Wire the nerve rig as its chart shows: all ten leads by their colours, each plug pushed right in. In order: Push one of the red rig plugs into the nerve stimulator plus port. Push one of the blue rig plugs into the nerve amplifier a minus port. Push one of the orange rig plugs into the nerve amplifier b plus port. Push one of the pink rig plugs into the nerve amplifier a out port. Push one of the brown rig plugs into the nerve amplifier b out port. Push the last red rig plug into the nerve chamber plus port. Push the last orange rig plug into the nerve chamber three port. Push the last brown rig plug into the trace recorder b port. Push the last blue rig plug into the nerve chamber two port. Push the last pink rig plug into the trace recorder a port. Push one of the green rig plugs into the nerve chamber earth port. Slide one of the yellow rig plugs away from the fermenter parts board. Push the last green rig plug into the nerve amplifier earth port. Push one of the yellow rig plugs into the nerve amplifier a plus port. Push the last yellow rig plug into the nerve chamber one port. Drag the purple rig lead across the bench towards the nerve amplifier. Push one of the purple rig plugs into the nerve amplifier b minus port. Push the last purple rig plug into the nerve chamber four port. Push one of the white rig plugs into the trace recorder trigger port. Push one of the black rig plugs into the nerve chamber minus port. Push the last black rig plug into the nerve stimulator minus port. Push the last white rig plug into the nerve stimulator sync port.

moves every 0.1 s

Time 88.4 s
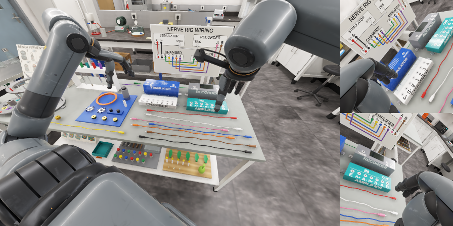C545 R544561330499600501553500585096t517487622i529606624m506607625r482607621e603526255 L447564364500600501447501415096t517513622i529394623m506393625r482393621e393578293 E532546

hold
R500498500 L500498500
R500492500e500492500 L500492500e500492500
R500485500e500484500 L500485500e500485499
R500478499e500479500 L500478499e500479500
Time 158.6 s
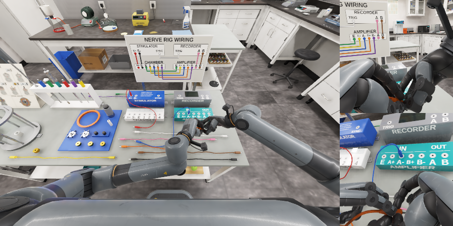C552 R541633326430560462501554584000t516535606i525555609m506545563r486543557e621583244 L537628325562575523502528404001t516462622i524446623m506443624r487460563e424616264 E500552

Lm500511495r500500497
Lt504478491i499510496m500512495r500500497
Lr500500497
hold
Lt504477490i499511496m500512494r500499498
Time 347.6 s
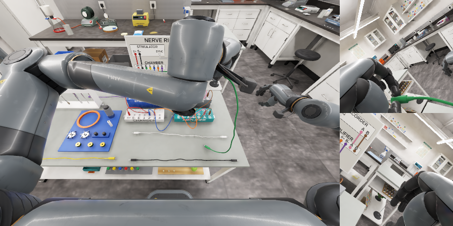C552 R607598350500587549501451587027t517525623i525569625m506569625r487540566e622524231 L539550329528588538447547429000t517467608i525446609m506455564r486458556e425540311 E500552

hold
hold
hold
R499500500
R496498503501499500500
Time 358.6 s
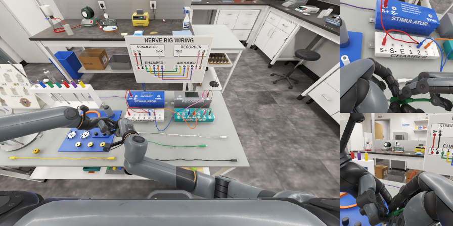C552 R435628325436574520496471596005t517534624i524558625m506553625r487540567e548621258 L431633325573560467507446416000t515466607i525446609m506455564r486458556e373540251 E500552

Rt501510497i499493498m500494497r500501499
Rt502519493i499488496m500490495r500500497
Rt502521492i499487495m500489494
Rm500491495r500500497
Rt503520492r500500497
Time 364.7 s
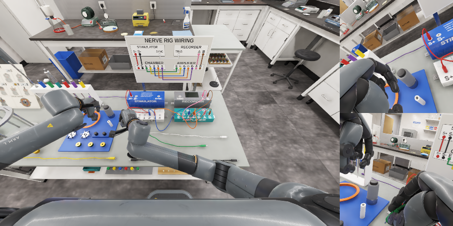C552 R439628338449584515482472594000t517539623i524558626m506543621r486543556e549616270 L407618339500600500533500406009t518472608i525436609m506456575r487460567e372565237 E500552

R513499544501492483500e509469552 L484535480
R513499544502491483500t503525489i498481492m500494496e504468545 L487528483
R512499544502491483500t504527488i498480492m500493496 L490521486
R512500544501491484500t504529486i498479491m500492495 L494512492
R512502543501492484500t504528487
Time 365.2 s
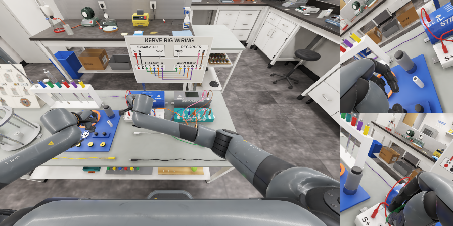C552 R446628362475596511459479589000t517539623i524557626m506543621r486543556e550600293 L402630332500600500533500406009t518472608i525436609m506456575r487460567e374567227 E500552

R510517535501493487500
R507534523501495491500
R504538511501498495500
R501531503501499498500
R500519499t504527488i498480492m500493496
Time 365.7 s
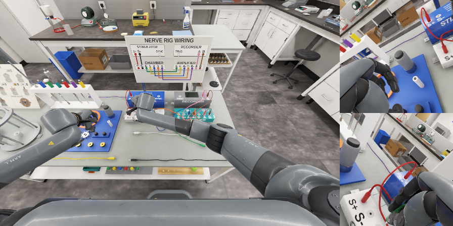C552 R449643371487599511451484586000t517539623i524557626m506543621r486543556e545595296 L402630332500600500533500406009t518472608i525436609m506456575r487460567e374567226 E500552

Rt503520492i499483494m500496498
R500501499
hold
Rt502521492
R500501498500500501500
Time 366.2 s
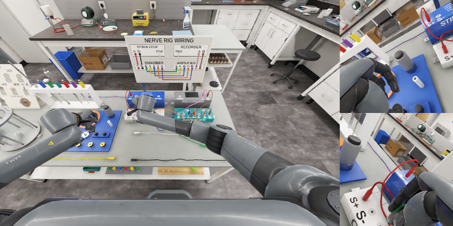C552 R449644371486598511451483586000t517539623i524557627m506543621r486543556e545596296 L402630332500600500533500406009t518472608i525436609m506456575r487460567e374567226 E500552

R500503496501500502500
R500504496501500502500e505503498
R500504496501500502500e504502499
R500504499
R501506500
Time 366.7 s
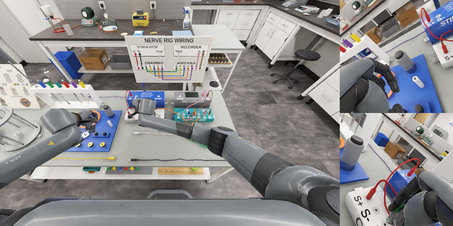C552 R449646369483598512452481585000t517539624i524557627m506543621r486543556e546597295 L402630332500600500533500406009t518472608i525436609m506456575r487460567e374568226 E500552

R500505501
R500505501
R501506500
R501507500t503524490i498481493m500494497
R501507501t503527488i498479492m500493496
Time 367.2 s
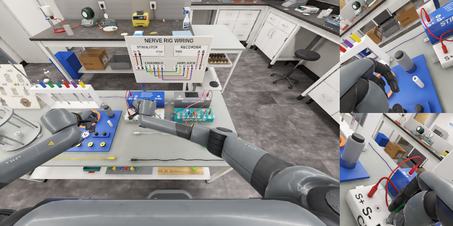C552 R449648370483598513452481585000t517540624i524558627m506543621r486543556e545598295 L402630332500600500533500406009t518472608i525436609m506456575r487460567e373568227 E500552

Rt504529486i498477491m500492495
Rm500492495
R501504500
hold
R501505500 L500500500
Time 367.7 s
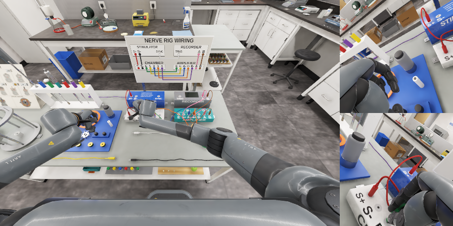C552 R449649369483598513452481585000t517540623i524557627m506542621r486543556e545598294 L402630332500600500533500406009t518472608i525436609m506456575r487460567e374568227 E500552

R502507500 L500500500500501500500
R503510500
R503513500
R503515500
R504516501
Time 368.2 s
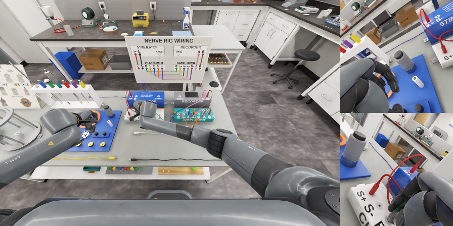C552 R449650369482597513451479585000t518542623i524558627m506540620r486543556e545599294 L401630333499600500533500405009t518472608i525436609m506456575r487460567e373567227 E500552

R504518501
R504519501
R503518502
R502516501
hold
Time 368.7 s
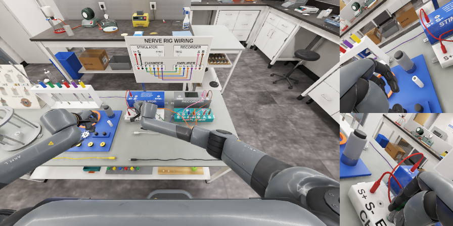C552 R449651370482597514451479585000t518543622i524558627m506539619r486543556e545600294 L401630333499600500533500405009t518472608i525436609m506456575r487460567e373568227 E500552

hold
hold
R502510501t503525488i498477491m500496498
R502504501t501514493i499486495m500505501r500499503 L499502502
R502503502t499495499i500500497m500517504r500499505
R502501501t499483501i501508498m500528505r500497508
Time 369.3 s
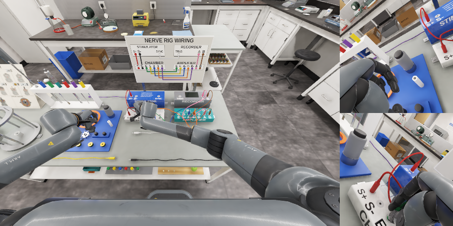C552 R450651369483598513452480585000t518543622i525560627m506541618r487542559e546599293 L402630332500600500533500405009t518472608i525436609m506456575r487460567e374567226 E500552

R501491500500500500500t498481502i501510498m500528506r500498509 L501500500
R501479500t498485502i501508498m500528507r500499507 L501500499
R506466497501500501500i500504498m500517502r500500503e518494507 L502502497
R516458491i500501500m500503501 L505505493
R529462484i500498501m500497500r500500499 L511508490500501500500
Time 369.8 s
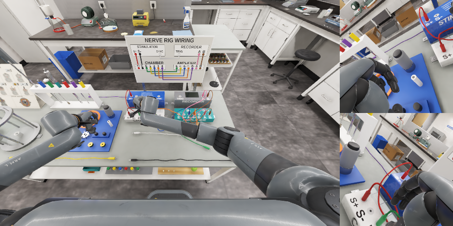C552 R453638367482597514452479585031t516525623i526571624m506574625r487540568e554598295 L403631330500600500533500405009t518472608i525436609m506456575r487460567e374568225 E500552

R540470479m500495500 L515511489500502500500
R545477478498501499500t500501500 L517515492500503500500
R546481478497504498500e543500489 L518517496500503500500
R547488480497508498500m500499500e539501486 L517517498500503500500
R549493483497513498500e534504482 L517517497500503500500
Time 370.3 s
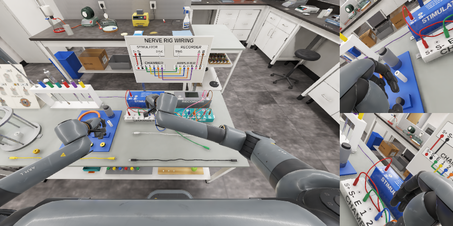C552 R474626357483598513455481587027t516525623i525569625m506569625r487540567e576599289 L410638327499600500529500404009t518472608i525436609m506456575r487460567e375574225 E500552

R549498485496517498500e527506480 L518516496
R547501486496518498500e522506480 L517515494500502499500
R546502487496519498500e520505480 L513513488500502499500
R546502487496519498500e519504480 L508511482
R546502487496519498500e518503480 L506510478500501500500
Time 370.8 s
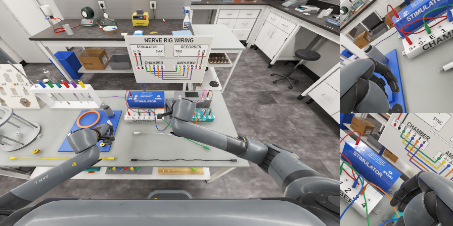C552 R502625348490599511488488598027t516525623i525569625m506569625r487540567e589602278 L419646322500600500525500403009t518472608i525436609m506456575r487460567e378579222 E500552

R546502487495519497500e517502480 L506510478
R547502488495519497500e516501480 L505511479500501500500
R547503488496519498500e516500480 L504513479
R546503488496519498500 L503514480
R546502487496519497500 L502515481
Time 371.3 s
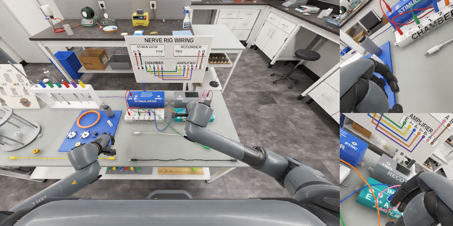C552 R527626342496600506522495597027t516525623i525569625m506569625r487540567e598603267 L421653310500600500523500403009t518472608i525436609m506456575r487460567e380579213 E500552

R547502487496519497500 L500517482
R545502488496519498500 L500517483
R537502491497515498500e511496485 L501513487
R527502493498511498500 L500510490
R515501496498506499500
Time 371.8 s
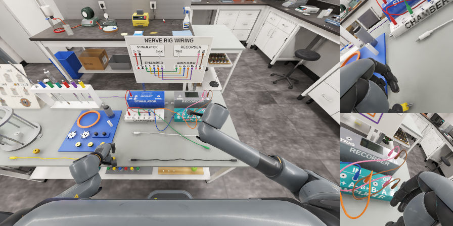C552 R547627336500600501549499587027t516525623i525569625m506569625r487540567e604601257 L421661303500600500523500403009t518472608i525436609m506456575r487460567e383580207 E500552

hold
L500500500
hold
hold
L499502500500499500500
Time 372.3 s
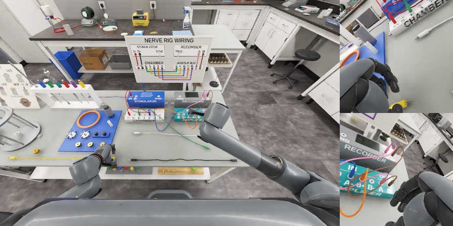C552 R549627335500600500550500586027t516525623i525569625m506569625r487540567e605601257 L421661302500600500523500403009t518472608i525436609m506456575r487460567e384580206 E500552

L499504499500498500500
L499506498500498500500
L499506498500498500500
L500506499
L500505500
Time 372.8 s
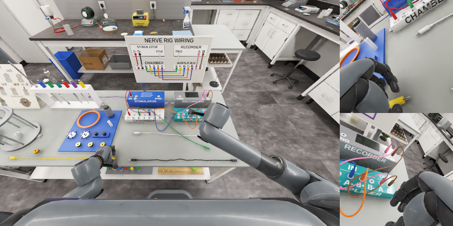C552 R549627335500600500550500586027t516525623i525569625m506569625r487540567e605601257 L421664301500600500527500404009t518472608i525436609m506456575r487460567e385583205 E500552

L500505500
L500506500
L500506500
L500506500
L500500500
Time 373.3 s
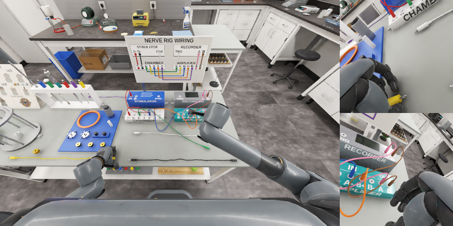C552 R549627335500600500550500586027t516525623i525569625m506569625r487540567e605601257 L421666302500600500527500404009t517472607i525436609m506456575r487460567e386584205 E500552

hold
hold
hold
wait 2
Lt500498500i500502500
Lt500496500i500505500
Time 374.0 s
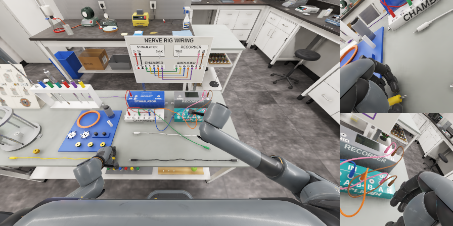C552 R549627335500600500550500586027t516525623i525569625m506569625r487540567e605601257 L421666302500600500527500404008t517471608i525437609m506456575r487460567e386584205 E500552

hold
Lt500497500i500505500
L500501500i500505500
Lt500498500i500505500
Lt500501499i500501499
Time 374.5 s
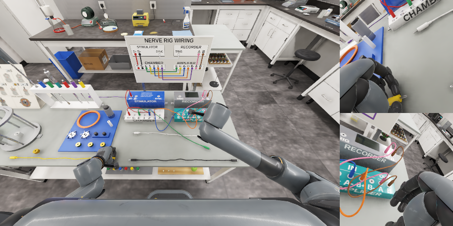C552 R549627335500600500550500586027t516525623i525569625m506569625r487540567e605601257 L421666302500600500527500404001t517468608i525444609m506456575r487460567e386584205 E500552

Lt500498498i500502498m500500498r500500499
Lt501496497i500503497m500500497r500500497
Lt501496498m500500497
Lt501495499i500505499m500500497r500500497
Lm500500497r500500497
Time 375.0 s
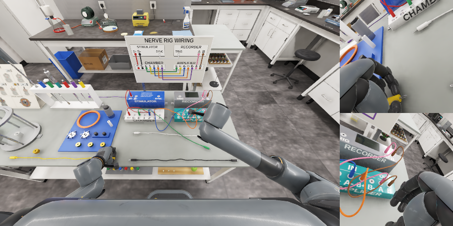C552 R549627335500600500550500586027t516525623i525569625m506569625r487540567e605601257 L421666302500600500527500404000t517467607i525445608m506456571r487460563e386584205 E500552

Lm500500497r500500497
Lt501494498i500505497m500500497r500500497
L505498507500499500500t501491496i499508495m500500497r500500497
L512496516500498500500i499509495m500500497
L523494525501497500500t502490496m500500497r500499498
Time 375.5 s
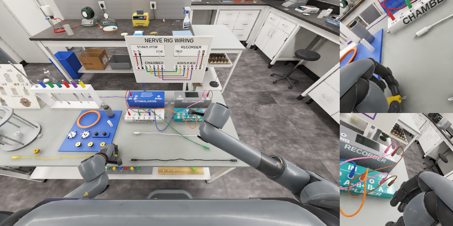C552 R549627335500600500550500586027t516525623i525569625m506569625r487540567e605601257 L424665306500600500529500404000t516466607i525445608m506456566r487460559e387588208 E500552

L534494527
L543495520500499500500m500499498r500499499e517533526
L549497509e520531521
L550499499i499509495r500499499e524528513
L550500493e526525509
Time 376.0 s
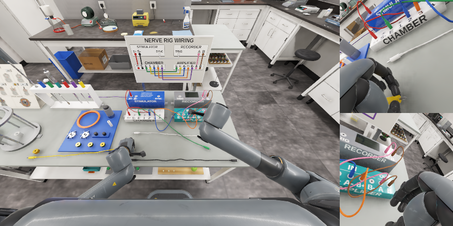C552 R549627335500600500550500586027t516525623i525569625m506569625r487540567e605602257 L448664312500600500531500405000t516466607i525445609m506455564r487458557e397605219 E500552

L550502493500502499500e527523510
L549504497500503499500e527522513
L541505500500503500500e524518513
L530504502500502500500e518512511
L516503501
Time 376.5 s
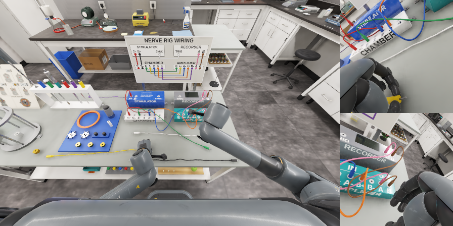C552 R549627335500600500550500586027t516525623i525569625m506569625r487540567e604601257 L470666311500600500527500404000t516466607i525445609m506455564r486458557e410615224 E500552

L505501500
hold
hold
hold
hold
Lt502495498i500505497
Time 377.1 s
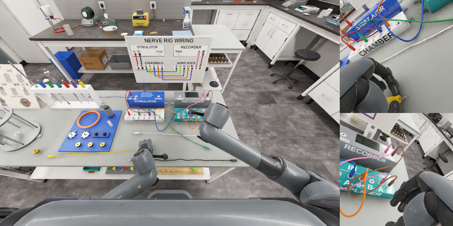C552 R549627335500600500550500586027t516525623i525569625m506569625r487540567e605601257 L470666311500600500527500404000t516466607i525445609m506455564r486458557e411616225 E500552

Lt500499500i500501500
Lt500501500i500499500
Lt500502500i500499500
Lt500502499i500498499
Lt500502499i500498499
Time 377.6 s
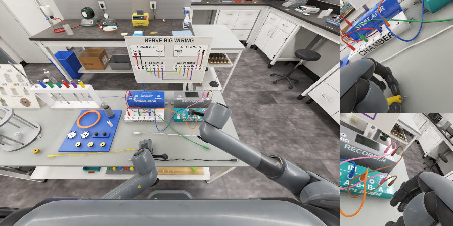C552 R549627335500600500550500586027t516525623i525569625m506569625r487540567e605601257 L470667311500600500527500404003t516468607i525443609m506455564r486458557e411616225 E500552

Lt501505500i501492500m500501504r500501503
Lt501504501i500493500m500501507r500502506
Lt501502501m500501507r500502506
Li500499500m500500506r500501506
Lm500500504r500500504
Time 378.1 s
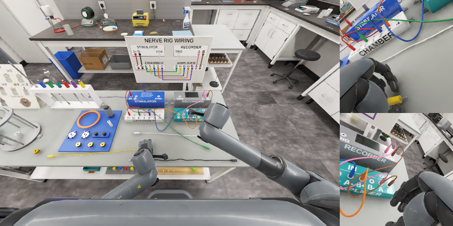C552 R549627335500600500550500586027t516525623i525569625m506569625r487540567e605601257 L470667311500600500527500404009t517472607i526436609m506456571r487460564e411616225 E500552

Lm500500503r500500503
L500499500
Lm500500501
L500495500
L500487500
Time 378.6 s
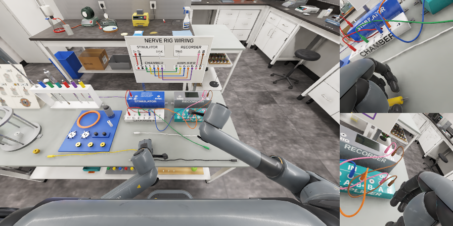C552 R549627335500600500550500586027t516525623i525569625m506569625r487540567e605601257 L470665311500600500527500404009t517472607i526436609m506456575r487460566e411616225 E500552

L500477505
L501470516501501500500
L503466526501503500500
L507466531502506501500e503504533
L510467532504510501500
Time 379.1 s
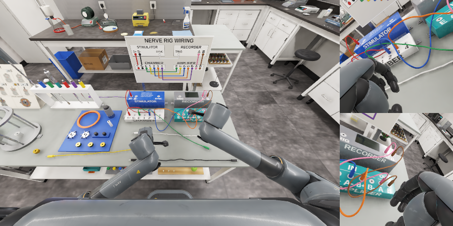C552 R549627335500600500550500586027t516525623i525569625m506569625r487540567e605601257 L472648322500600503521503402009t517472607i526436609m506456575r487460566e413617234 E500552

L513466531505513501500
L515466528505514500500
L516465525506515500500
L514468521506514500500
L511475516505511500500
